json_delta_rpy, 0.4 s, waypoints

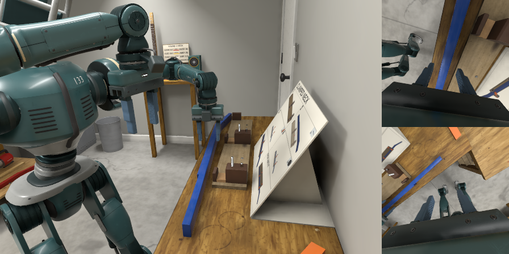R 416 25 1151, 0 0 -100, 0 -100 0, 56. L 332 401 958, 1 -1 -100, 90 44 0, 54. Base. Camera 840 -338 1338, -58 73 -35, 80 60 -7

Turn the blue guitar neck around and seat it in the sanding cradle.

{"right": {"position": {"x": -0.1, "y": 0.0, "z": 0.1}}, "left": {"position": {"x": 1.7, "y": 0.3, "z": -51.2}, "rotation": {"roll": 0.5, "pitch": 0.1, "yaw": -0.5}}}
